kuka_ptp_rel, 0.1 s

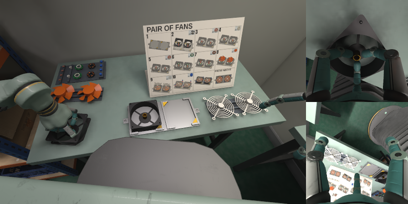R joints 111 80 -92 137 -117 124 91, 297 -355 195, 0 0 -100, -24 97 0, 142, tips 0 -82 147, 71 41 147, -71 41 147. L joints 77 78 -98 135 -134 93 21, 310 354 14, 0 1 -100, 99 -17 0, 24, tips 0 20 132, 17 -10 132, -18 -10 132. Torso joints 320. Base. Camera 96 6 545, 57 5 -82, 8 -100 0

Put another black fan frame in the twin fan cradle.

L: GRIP(22.7)
L: SET_thumb({thumb_x 0.0, thumb_y -2.3, thumb_z 0.0})
L: SET_index({index_x -1.6, index_y 0.7, index_z 0.0})
L: SET_middle({middle_x 2.1, middle_y 1.0, middle_z 0.0})
